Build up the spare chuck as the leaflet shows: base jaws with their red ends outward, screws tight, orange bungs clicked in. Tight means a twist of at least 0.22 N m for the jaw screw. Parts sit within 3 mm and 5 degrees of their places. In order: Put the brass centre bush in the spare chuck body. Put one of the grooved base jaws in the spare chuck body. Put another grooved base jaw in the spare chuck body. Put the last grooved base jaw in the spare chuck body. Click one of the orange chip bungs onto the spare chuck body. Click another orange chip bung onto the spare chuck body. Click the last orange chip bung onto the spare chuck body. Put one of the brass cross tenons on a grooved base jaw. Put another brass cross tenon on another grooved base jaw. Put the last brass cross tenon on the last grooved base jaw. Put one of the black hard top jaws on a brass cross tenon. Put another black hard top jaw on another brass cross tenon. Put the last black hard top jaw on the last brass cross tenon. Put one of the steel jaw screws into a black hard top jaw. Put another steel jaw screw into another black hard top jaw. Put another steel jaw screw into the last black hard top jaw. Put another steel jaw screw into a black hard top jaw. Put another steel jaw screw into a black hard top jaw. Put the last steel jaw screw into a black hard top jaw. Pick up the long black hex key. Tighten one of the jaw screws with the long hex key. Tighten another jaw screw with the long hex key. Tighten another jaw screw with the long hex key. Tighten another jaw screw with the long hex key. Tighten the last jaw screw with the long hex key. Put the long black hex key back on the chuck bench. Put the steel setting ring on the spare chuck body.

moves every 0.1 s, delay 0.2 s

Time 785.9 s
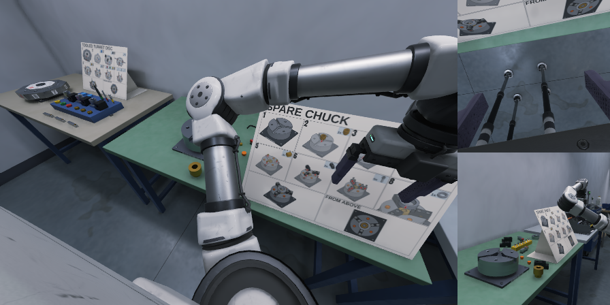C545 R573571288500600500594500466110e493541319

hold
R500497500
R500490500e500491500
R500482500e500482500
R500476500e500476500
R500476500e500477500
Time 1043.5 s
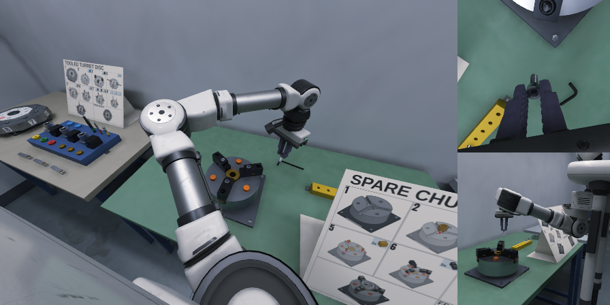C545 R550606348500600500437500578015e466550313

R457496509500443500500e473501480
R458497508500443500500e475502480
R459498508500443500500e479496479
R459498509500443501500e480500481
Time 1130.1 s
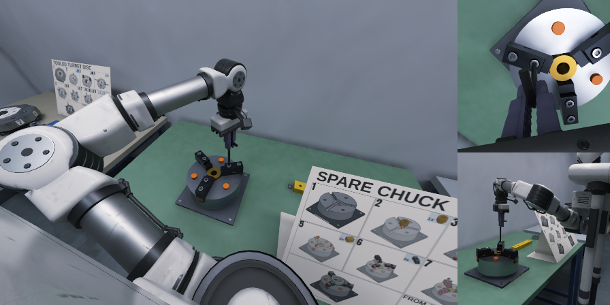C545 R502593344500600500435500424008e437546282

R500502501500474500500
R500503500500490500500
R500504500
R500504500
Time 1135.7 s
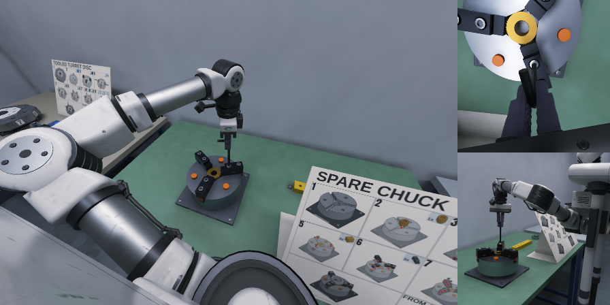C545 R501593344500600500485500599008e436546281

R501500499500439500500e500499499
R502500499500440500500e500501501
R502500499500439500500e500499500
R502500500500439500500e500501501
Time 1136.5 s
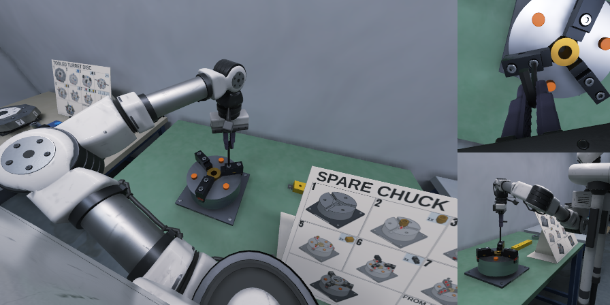C545 R502593344500600500405500469008e436547282

R501500502500441500500e501499501
R501500501500447500500e501498500
R501501501500456500500e500501501
R500503501500473500500e499506503
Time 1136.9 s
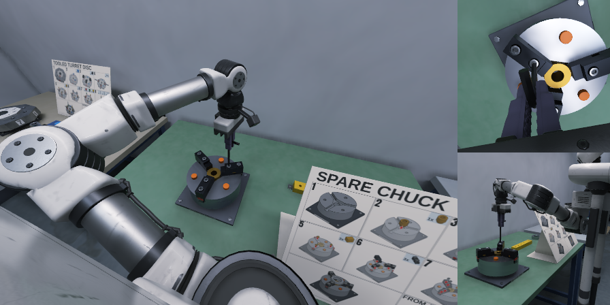C545 R502593344500600500461500408008e437546282

R500504501e498511505
R500504500500498500500e498509503
R500504500
hold
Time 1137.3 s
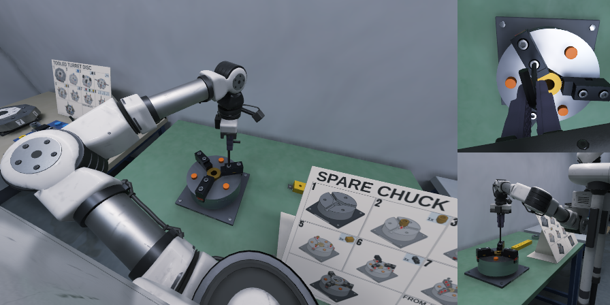C545 R503595345501600500492500400008e436548283

hold
hold
R500500499500516500500
R499501499500533500500
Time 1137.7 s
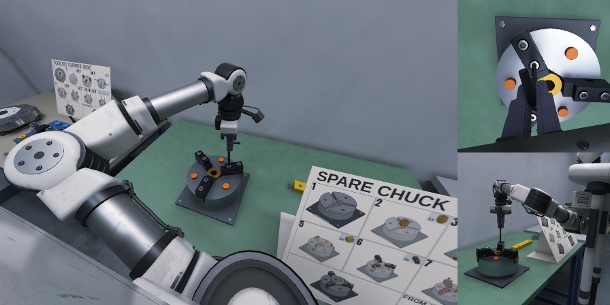C545 R503595345500600500492500400008e436549283

R499501499500546500500
R499501499500552500500
R499501499500556500500e498506501
R498501499500558500500
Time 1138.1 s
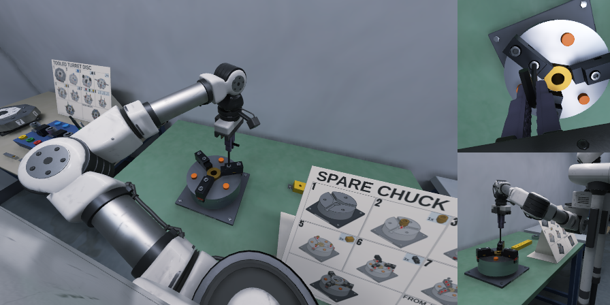C545 R502595344501600499446500416008e435553285

R498501499501558500500e499499498
R498501500501557500500e499501499
R498500500500557500500e500495497
R498500501500558500500e499501499
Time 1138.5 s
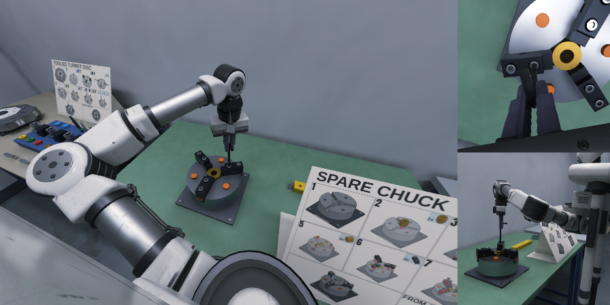C545 R502596344500600500402500481008e434556285

R498500501500558500500e500495497
R498500501501557500500
R499500501501557500500e500500500
R499500502500557501500e500500501
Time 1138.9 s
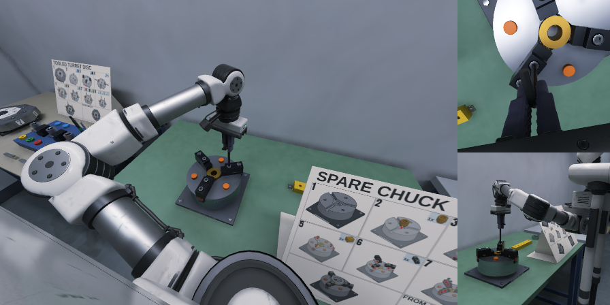C545 R501596344500600499419501559008e434555285

R499500502500557501500e501495499
R500500502500558500500e500500500
R500500502500558500500e499504501
R500500502500557500500e501499501
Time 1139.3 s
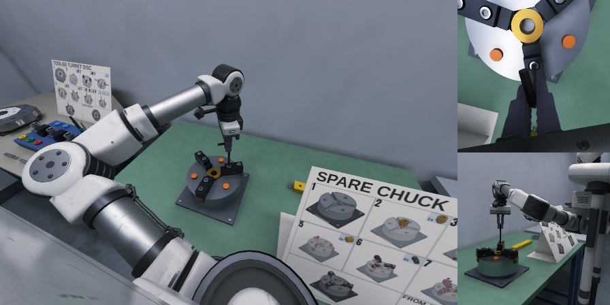C545 R501596344500600500488500599008e434556285

R501500502500557500500
R501500501501556501500e501497500
R501500501501551501500e501497500
R501500501500541500500
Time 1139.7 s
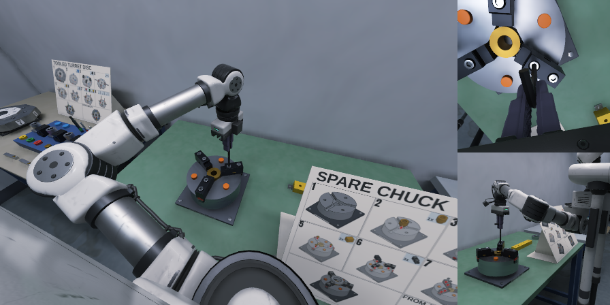C545 R501596345500600500564500577008e434557286

R500500501500525500500
hold
hold
R500500500
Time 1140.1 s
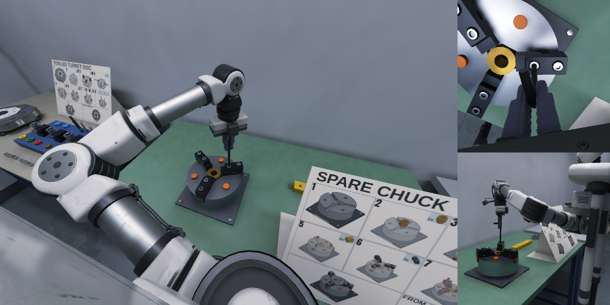C545 R501596345501600500593499537008e435558286

R500500500500502501500
R500500500500512501500e501497500
R500500500500520500500e501490496
R500500500500516500500
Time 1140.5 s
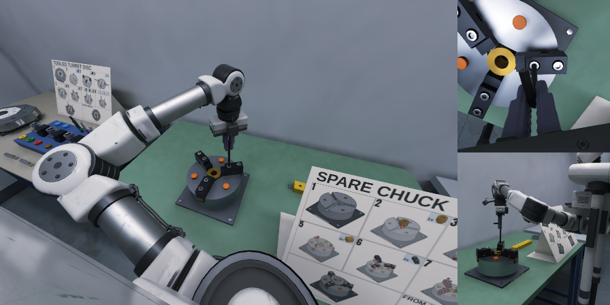C545 R501596345500600500594500535008e434558286

hold
hold
hold
R500500500500512501500
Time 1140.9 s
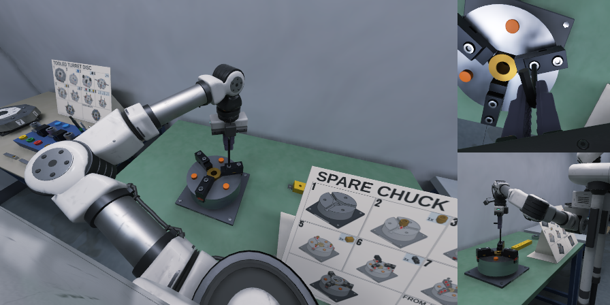C545 R501596345501600500598499517008e435556286

R501500500500522501500
R501500500500518500500
hold
hold
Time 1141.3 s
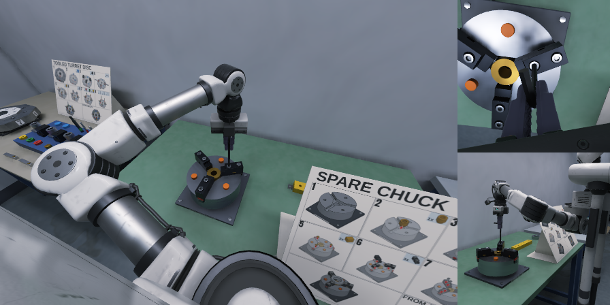C545 R502596345500600500600500499008e435557286

hold
R500500500500517500500e500496498
R501500500500532500500e501491497
R501500500500526500500
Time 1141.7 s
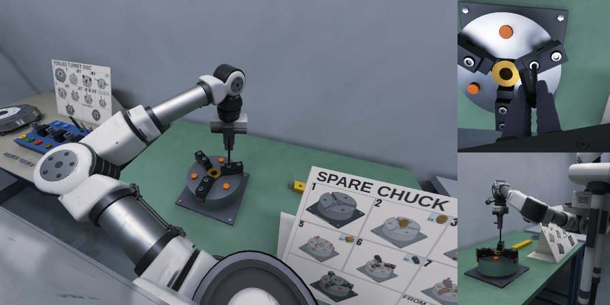C545 R502596345500600500600500494008e435558287

R500500500500511500500
hold
hold
R500500500500519501500
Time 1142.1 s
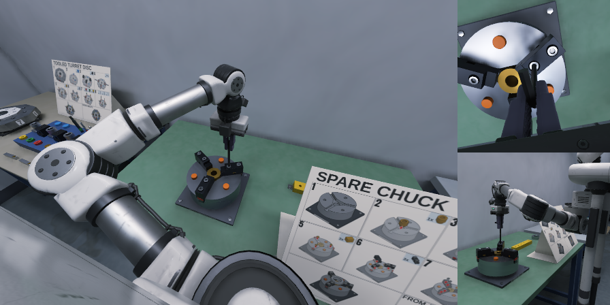C545 R502596345501600500594499466008e435556286

R501500499500533501500
R501499499500527501500
hold
R499499500501505501500
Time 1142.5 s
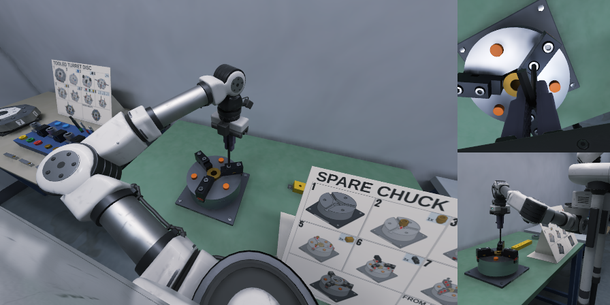C545 R502596345501600500582499443008e435558287

hold
hold
R499499500501497502500e501493498
R499498500501492502500
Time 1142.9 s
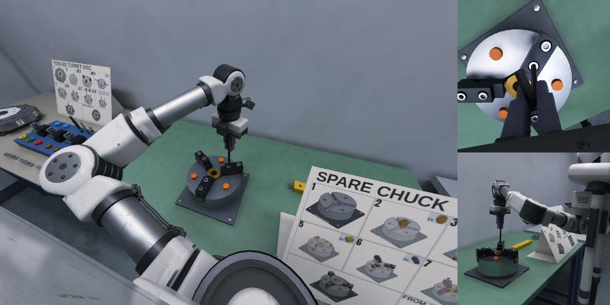C545 R502596345501600500579499439008e435560287

R499494501500490501500
R498488501500488500500
R494480503501483500500
R489478505501476501500
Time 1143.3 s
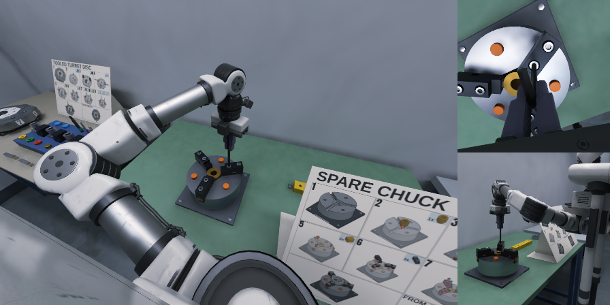C545 R502596345500600499586499448008e435557287

R482481508500463500500
R477485511500452500500e500478485
R475487512500445500500e501477484
R476489511500443500500e500490492
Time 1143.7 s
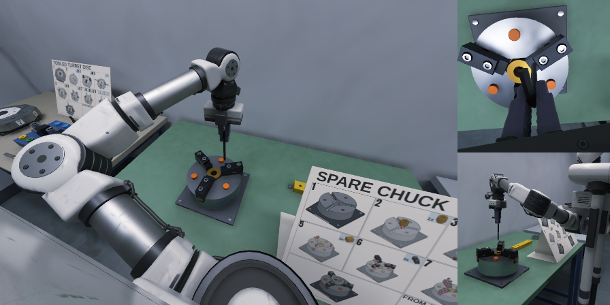C545 R496587348500600500599500489008e436551284

R479492511500443500500e499496495
R481494511500443500500e498503499
R483495510501443500500e500499499
R485497508501444500500e499502500
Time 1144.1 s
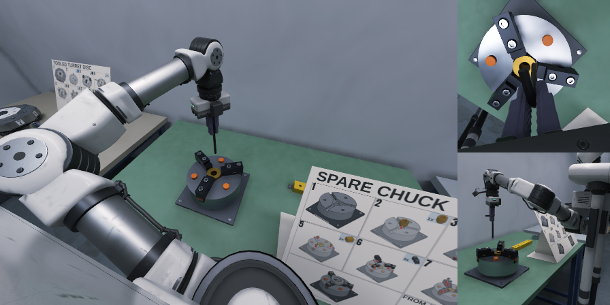C545 R487583353500600500577500564008e436546280

R486499508500444500500e500500500
R488500508500443500500e501498500
R490501507500443500500e500501501
R491502506500443500500e500499500
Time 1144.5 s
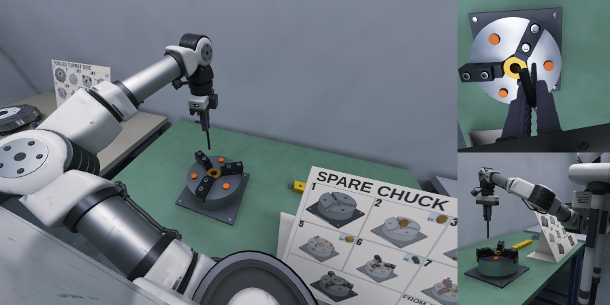C545 R481582356500600500507500600008e436546280

R491503507500443500500e500502501
R491504507500443500500e500502501
R493505506501443500500e501498499
R493505505501443500500e499502501
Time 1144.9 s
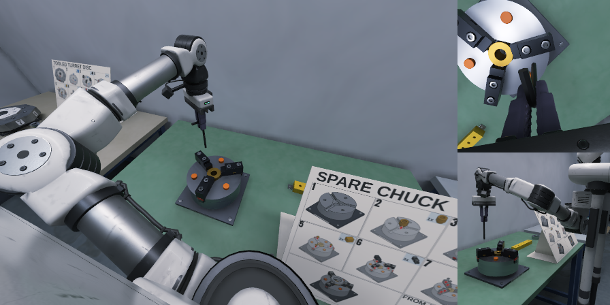C545 R477583359500600500432500573008e436546281

R493505505500443500500e499502501
R493505506500443499500e501497500
R493505506500443500500e500502501
R492505505500443500500e499504501
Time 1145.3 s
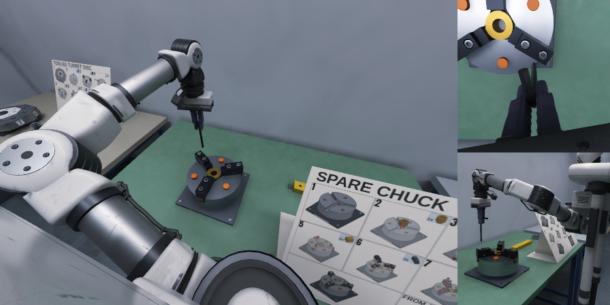C545 R474586361500600500400500501008e436547281

R492505505500443500500
R490504505500443500500e501498500
R490503505500444500500e499503501
R490503506500447500500e500501501
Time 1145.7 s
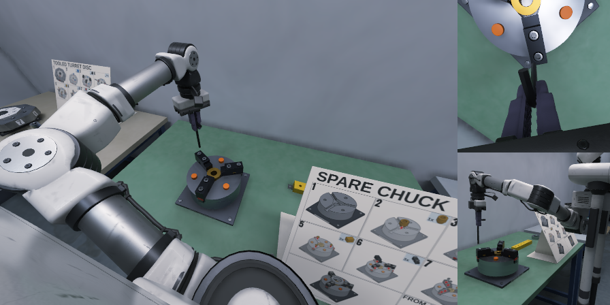C545 R470588363500600500431500428008e436546281

R492502505500458500500
R494501503500471500500
R497500501500484500500
hold
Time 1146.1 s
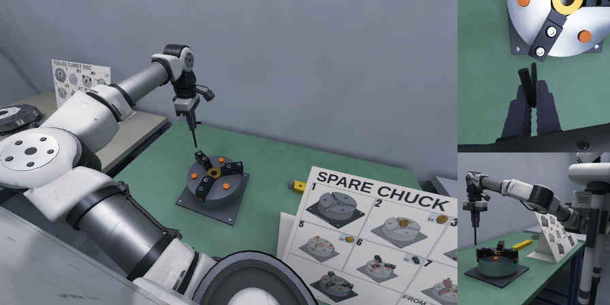C545 R467589365501600500491500400008e436546281

R500500500
hold
R500500499
R503501497500499500500e498503499
R506503494e496507499
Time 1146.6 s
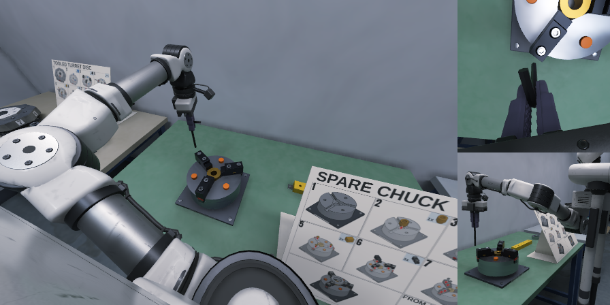C545 R466589366500600500500500400008e436545281

R509505491500498501500e494511499
R510507489e495509498
R508507492499499500500
R504506496
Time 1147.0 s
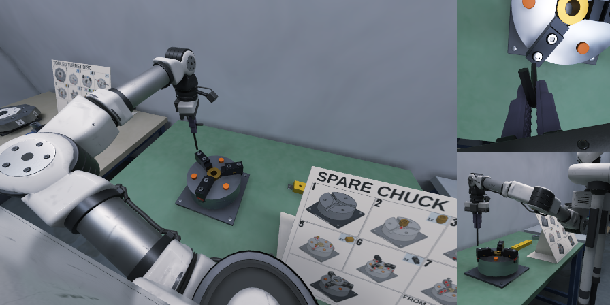C545 R469591363500600500503500400008e435548280

R501504499
hold
hold
hold
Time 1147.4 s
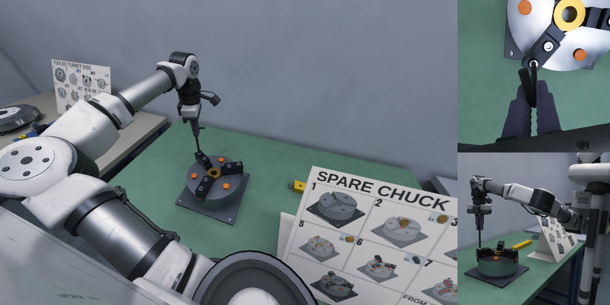C545 R470593361500600499503499400008e434549280

hold
R500501501
R500502501
R500503500
R500504500
R500504500501499500500
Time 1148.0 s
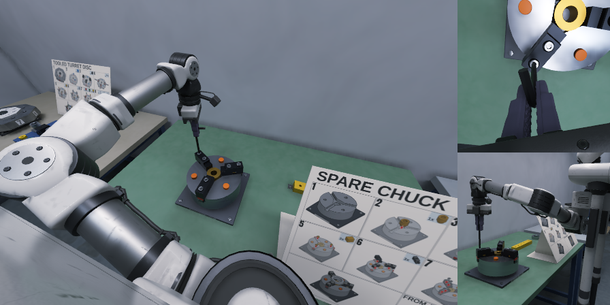C545 R470593362500600499503499400008e434549280

R500503500
hold
hold
hold
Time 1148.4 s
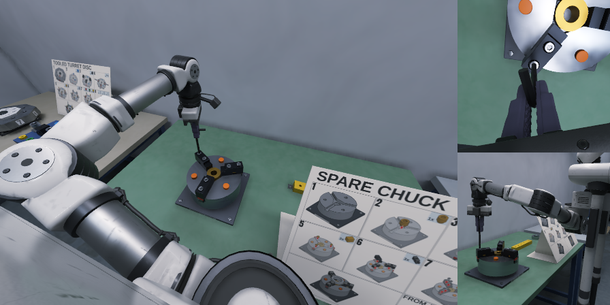C545 R470595361500600500504500400008e433550279

R500500500500516500500
R500500499500532500500
R499501499500545500500
R499501499500552500500
R499501499501556500500
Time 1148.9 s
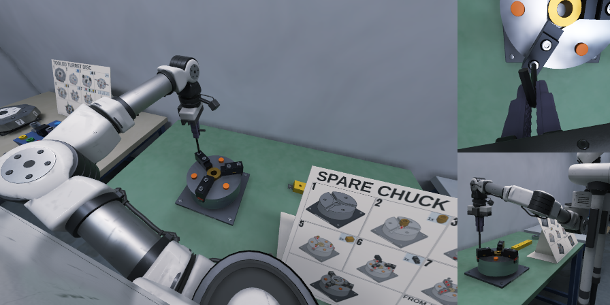C545 R470595361500600500482500402008e433551280

R498501499501557500500
R498501499500557500500e498502498
R498501500500557501500
R498500500500557501500e499501499
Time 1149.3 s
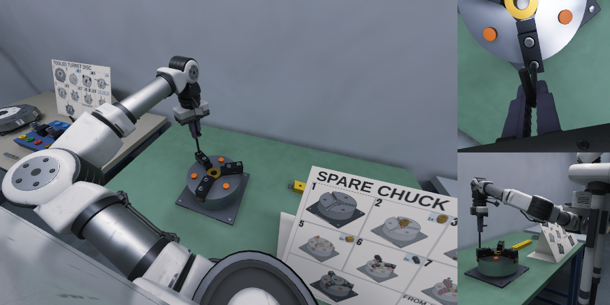C545 R470595361500600500419500442008e431556281

R498500501500557500500e500497498
R498500501500557500500
R498500501501557500500
R499500501501557501500e500497498
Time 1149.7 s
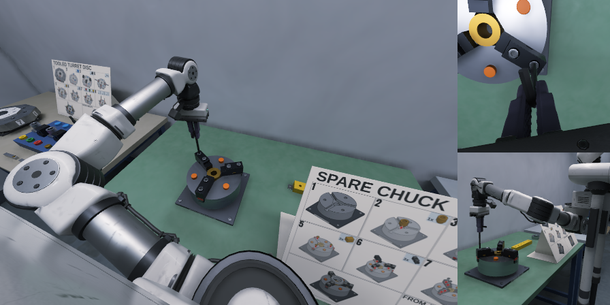C545 R469595361500600500402500519008e431556280

R499500502500557500500
R499500502500557500500e501500502
R499500502500557500500e501500502
R500500502501557500500e501496500
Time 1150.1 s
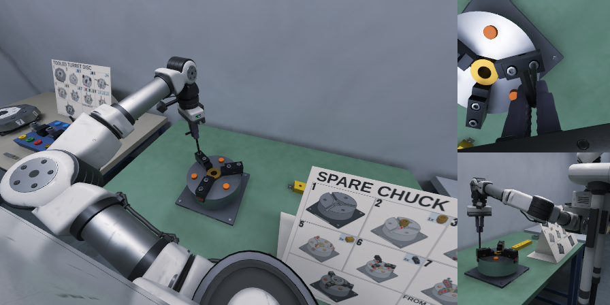C545 R469595361500600500446500584008e431556280

R500500502501557501500
R501500502501557501500e501499501
R501500502500557500500e502496501
R501500502500557500500
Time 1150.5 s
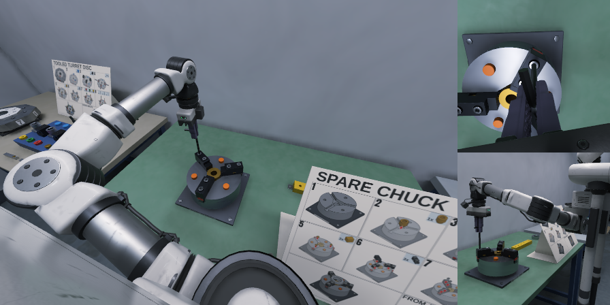C545 R469595362501600500524500597008e431557281

R501500501501557501500e500504503
R502500501501557501500e501496500
R501500501500555500500
R501500501500549500500
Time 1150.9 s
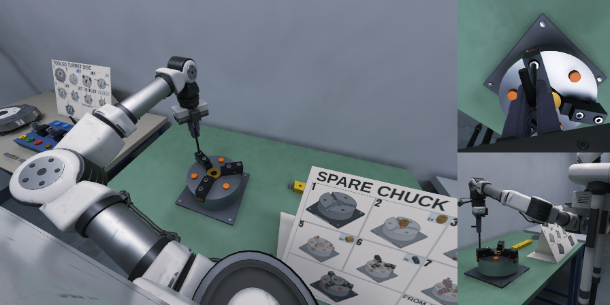C545 R469595362500600500587500549008e432557282

R501500500500541500500
R501500500501525501500
hold
hold
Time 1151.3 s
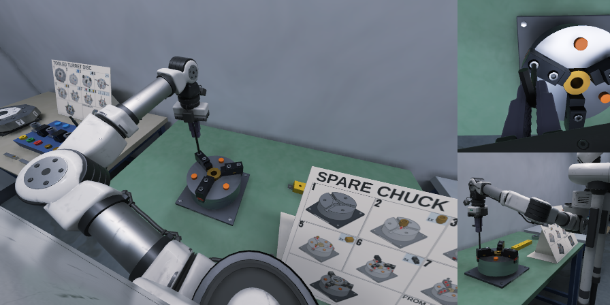C545 R470596362501600499598499481008e432558283

hold
hold
R499499500500497500500
R499497501500493500500
R499494500501486500500
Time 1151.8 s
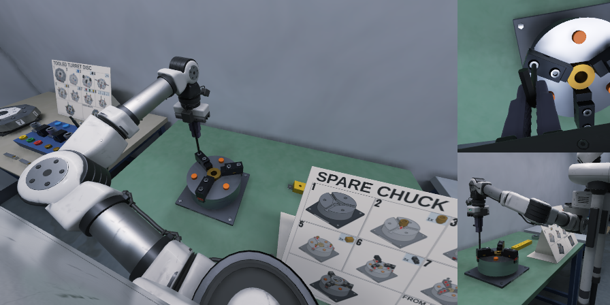C545 R470596362500600500596500473008e432559283

R499493500501478500500
R499494500501463500500e502486495
R499497500500449500500
R498499499499442500500
